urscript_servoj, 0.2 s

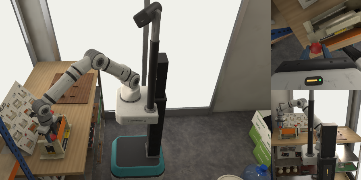R joints -46 40 75 0 65 64, 506 458 164, 0 0 -100, -32 -95 0, 42. Torso joints 556. Base. Camera 84 1231 1099, -4 -78 -62, -100 4 1
servoj([-0.7973, 0.6984, 1.3040, 0.0036, 1.1359, 1.1173])
rq_move(158)
set_torso([0.556])
set_base([0.000, 0.000, 0.0000])

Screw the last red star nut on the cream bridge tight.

servoj([-0.8011, 0.7018, 1.2989, -0.0037, 1.1440, 1.6705])
rq_move(171)
set_base([0.000, 0.000, -0.0004])
